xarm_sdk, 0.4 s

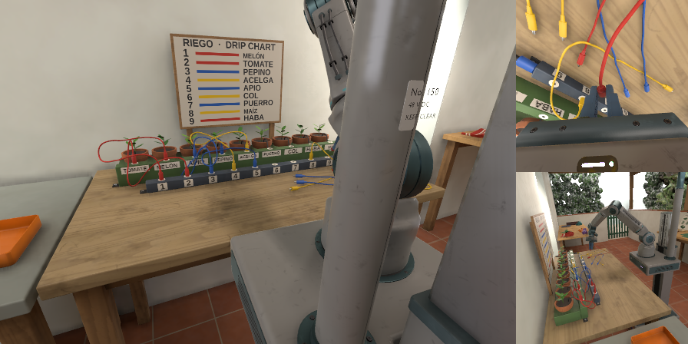R 532 -273 120, 18 20 -96, -77 64 -1, 12. Base. Camera -228 299 367, 88 -30 -36, -32 -95 1
arm.set_servo_cartesian([532.3, -273.3, 120.2, -179.4, 15.6, -129.9])
arm.set_gripper_position(96)
base.move(0.0, 0.0, 0.0)

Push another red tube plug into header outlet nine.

arm.set_servo_cartesian([556.9, -310.2, 161.2, -179.6, 0.3, -105.2])
arm.set_gripper_position(0)
base.move(-0.1, 0.0, 0.0)
